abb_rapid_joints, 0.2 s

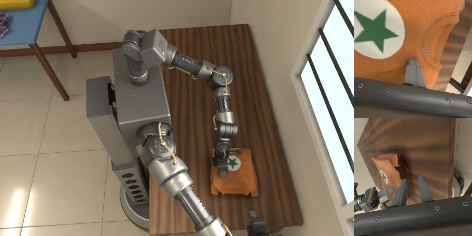R joints 69 68 -121 80 -15 43 -60, 431 -437 79, 13 73 -67, -4 -67 -74, 24. L joints 70 -19 -113 78 -47 -19 -10, 354 -217 64, 3 -38 -92, -20 -91 37, 0. Torso joints 835. Base. Camera 95 -693 1427, 6 53 -85, 98 -18 -4
T_ROB_R: MoveAbsJ [69.3,68.1,-120.5,79.5,-15.1,43.3,-60.2], vmax, fine, tool0;
T_ROB_R: g_MoveTo 23.9;
T_ROB_L: MoveAbsJ [70.0,-19.3,-113.1,77.7,-46.9,-18.8,-10.1], vmax, fine, tool0;
T_ROB_L: g_MoveTo 0.0;
Set_torso [834.7];
Set_base [0.0,0.0,0.0];

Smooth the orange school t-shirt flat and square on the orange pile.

T_ROB_R: MoveAbsJ [69.3,68.0,-120.5,79.4,-15.1,43.4,-60.2], vmax, fine, tool0;
T_ROB_R: g_MoveTo 20.9;
T_ROB_L: MoveAbsJ [69.9,-19.4,-113.2,77.5,-46.8,-18.7,-10.2], vmax, fine, tool0;
T_ROB_L: g_MoveTo 0.7;
